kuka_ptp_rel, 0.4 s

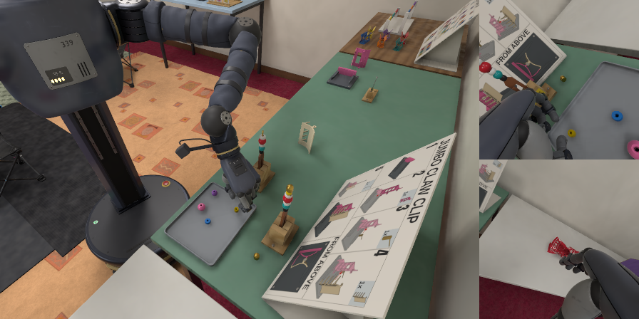R joints 114 66 -76 114 -94 94 -133, 477 -294 384, 0 0 -100, 100 0 0, 96, tips 15 -12 123, 21 106 124, 4 106 125, -13 107 122, -28 104 102. L joints 84 45 -104 101 46 -54 69, 594 186 39, 0 0 -100, -100 8 0, 12, tips 18 -28 107, 18 -66 108, 6 -43 74, -10 -40 66, -22 -39 59. Torso joints 634. Base. Camera 903 -51 584, -56 44 -70, 63 77 -1

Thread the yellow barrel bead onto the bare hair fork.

R: PTP_REL {A1 -0.04, A2 -0.02, A3 -0.03, A4 -0.08, A5 -0.03, A6 -0.04, A7 -0.06}
L: PTP_REL {A1 -1.10, A2 -0.44, A3 -0.05, A4 -0.79, A5 -1.04, A6 0.61, A7 0.45}
L: GRIP(11.7)
